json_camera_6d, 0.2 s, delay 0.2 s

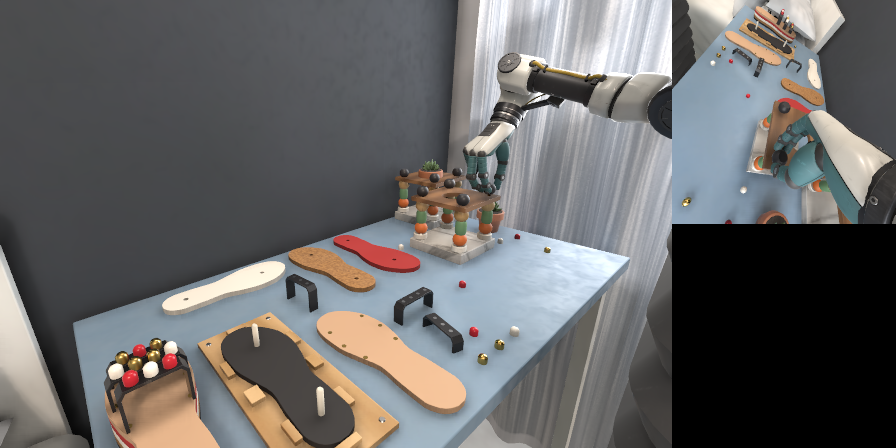R 340 -84 789, 13 94 31, -92 23 -32, 18, tips 15 24 124, 23 55 125, 6 59 125, -10 43 56, -22 42 51. Base. Camera 346, -4 -94 -33
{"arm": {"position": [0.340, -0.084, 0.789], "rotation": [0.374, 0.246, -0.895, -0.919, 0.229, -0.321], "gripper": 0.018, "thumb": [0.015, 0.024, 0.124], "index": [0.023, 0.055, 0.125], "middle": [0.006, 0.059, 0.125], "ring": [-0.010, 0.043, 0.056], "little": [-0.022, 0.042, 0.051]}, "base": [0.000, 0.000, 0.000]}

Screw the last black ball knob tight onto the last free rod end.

{"arm": {"position": [0.341, -0.085, 0.794], "rotation": [-0.444, 0.264, -0.856, -0.892, -0.039, 0.451], "gripper": 0.003, "thumb": [0.016, 0.037, 0.121], "index": [0.022, 0.048, 0.123], "middle": [0.005, 0.053, 0.122], "ring": [-0.010, 0.044, 0.056], "little": [-0.022, 0.042, 0.051]}, "base": [0.000, 0.000, 0.000]}
